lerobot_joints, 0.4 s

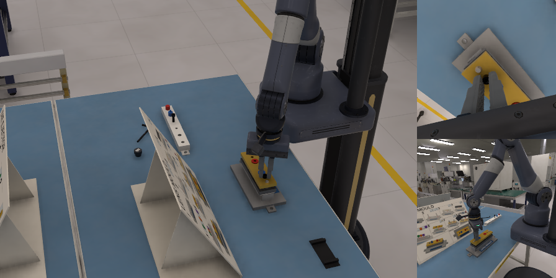R joints -54 41 102 0 37 169, 297 322 886, 1 0 -100, 91 -42 1, 11. Torso joints 543. Base. Camera 829 1494 1910, -24 -78 -58, -96 29 1
{"j1.pos": -53.7, "j2.pos": 40.7, "j3.pos": 101.6, "j4.pos": -0.5, "j5.pos": 37.1, "j6.pos": 169.2, "grip.pos": 10, "t1.pos": 542.7, "forward.pos": 0.0, "left.pos": 0.0, "turn_left.pos": 0.0}

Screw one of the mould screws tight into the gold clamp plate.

{"j1.pos": -53.6, "j2.pos": 40.6, "j3.pos": 101.7, "j4.pos": -0.5, "j5.pos": 37.2, "j6.pos": 169.1, "grip.pos": 23, "t1.pos": 542.8, "forward.pos": 0.0, "left.pos": -0.1, "turn_left.pos": 0.0}
